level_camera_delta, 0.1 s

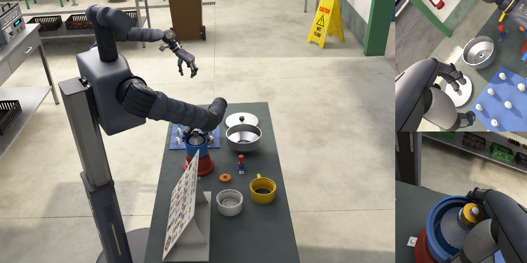R -91 1179 1675, -9 95 -29, -97 -2 24, 96, tips 16 -12 122, 21 116 117, 4 110 123, -12 108 120, -29 106 101. L -128 971 2018, -1 100 -3, -90 0 44, 47, tips 15 -15 124, 24 -78 126, 6 -78 126, -10 -40 66, -21 -39 60. Base. Camera 1336, -4 55 83, 100 7 0

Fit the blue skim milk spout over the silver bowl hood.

R500505500500500500499t495517502i499488504m501485502r501493502l500500500 L500500500t500500500i500500500m500500500r500500499l500500500 B500500500
